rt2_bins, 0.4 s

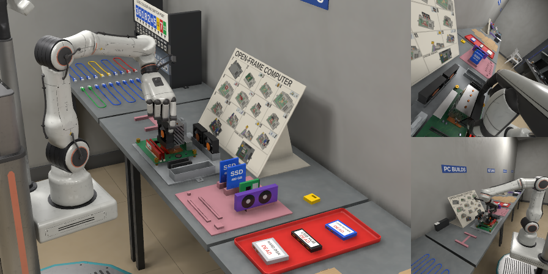R 437 -15 929, 0 -1 -100, -12 -99 1, 50, tips 21 17 176, 21 113 178, 9 64 89, -14 61 79, -31 59 72. Base. Camera -630 -1909 1888, 50 76 -42, 84 -55 0

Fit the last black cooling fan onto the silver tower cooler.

0 128 128 128 128 128 128 151 128 120 128 128 136 128 128 128 128 128 128 128 128 128 128 128 128 128
